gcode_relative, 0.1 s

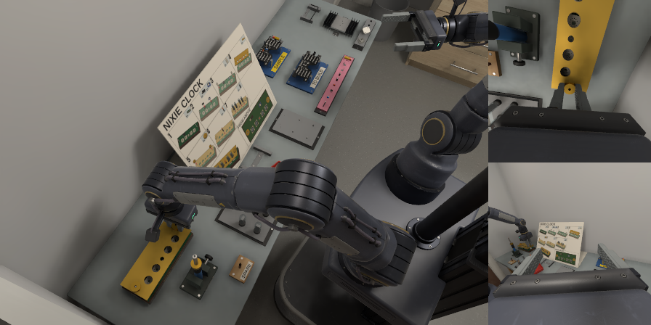R 326 -315 1110, 76 65 -7, 64 -76 -5, 110. L 494 389 866, 0 0 -100, 97 25 0, 20. Camera 183 595 1759, 27 -44 -86, -80 -60 5

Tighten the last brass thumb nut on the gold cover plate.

T2 G91 G1 X0.1 Y0.1 Z0.4 A0.1 B0.0 C-12.2 S0.4
